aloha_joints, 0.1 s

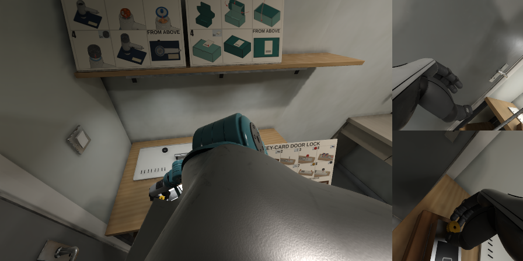R joints -34 38 -3 122 26 -43 4, 266 -295 912, 0 -1 -100, 95 32 0, 22, tips 14 27 124, 23 65 125, 5 63 124. L joints -40 -5 42 86 115 -83 -42, 117 267 950, 34 -92 -18, -94 -35 -1, 38, tips 15 -20 124, 21 -74 125, 4 -74 125. Torso joints 491. Base. Head -76 40. Camera 43 -82 1557, 19 -74 -65, -97 -25 0
[-0.707, -0.093, 0.742, 1.507, 2.003, -1.455, -0.731, 0.40, 0.015, -0.020, 0.124, 0.021, -0.074, 0.125, 0.004, -0.074, 0.125, -0.589, 0.667, -0.049, 2.125, 0.456, -0.753, 0.071, 0.23, 0.014, 0.027, 0.124, 0.023, 0.065, 0.125, 0.005, 0.063, 0.124, 0.491, 0.000, 0.000, 0.000, -1.321, 0.707]

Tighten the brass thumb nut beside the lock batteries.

[-0.707, -0.093, 0.741, 1.509, 2.002, -1.454, -0.728, 0.40, 0.015, -0.019, 0.124, 0.021, -0.074, 0.125, 0.004, -0.074, 0.125, -0.431, 1.035, -0.289, 2.012, 0.954, -0.545, -0.348, 0.27, 0.014, 0.027, 0.124, 0.023, 0.068, 0.125, 0.005, 0.065, 0.124, 0.490, 0.000, 0.000, 0.000, -1.320, 0.707]
